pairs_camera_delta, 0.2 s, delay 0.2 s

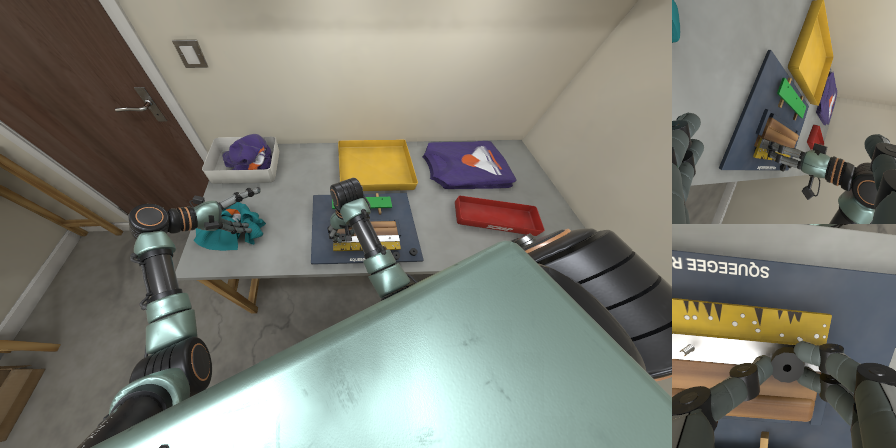R 27 44 791, 0 53 85, -98 15 -10, 16, tips 0 -16 144, 12 16 146, -12 17 146. L -256 -39 668, 70 -16 70, 41 -71 -57, 126, tips 0 75 145, 12 -74 147, -12 -74 147. Base. Camera 1554, 0 -53 -85

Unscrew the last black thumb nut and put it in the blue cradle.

R: position x=-2 y=-1 z=-1 rotation rx=-0.1 ry=-28.6 rz=-45.3 grip=-15 thumb thumb_x=+0 thumb_y=+28 thumb_z=-15 index index_x=+0 index_y=-21 index_z=-9 middle middle_x=+0 middle_y=-25 middle_z=-11 | L: position x=+0 y=+0 z=+0 rotation rx=+0.1 ry=-0.1 rz=+0.0 | base forward=+0 left=+0 turn_left=+0.0
